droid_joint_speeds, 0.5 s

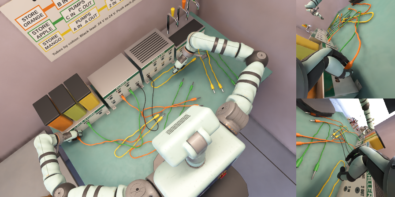R joints 43 86 -28 107 144 -83 -42, 445 -303 147, 12 1 -99, 1 100 1, 13, tips 15 22 91, 14 57 92, 5 37 62. L joints 70 69 -68 61 158 -90 -73, 552 360 50, 9 -2 -100, 10 100 -1, 20, tips 13 -23 105, 17 -56 105, 3 -56 105. Torso joints 212. Base. Camera 54 115 1104, 36 -17 -92, -64 -76 -10

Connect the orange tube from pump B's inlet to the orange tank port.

[0.00, 0.00, 0.00, 0.00, 0.00, 0.00, 0.00, 0.84, 0.000, 0.000, 0.000, 0.000, 0.000, 0.000, 0.000, 0.000, 0.000, -0.15, 0.09, 0.18, 0.20, -0.13, 0.14, 0.04, 0.74, 0.000, 0.000, 0.000, 0.000, 0.000, 0.000, 0.000, -0.003, 0.000, -0.001, 0.000, 0.000, 0.000]
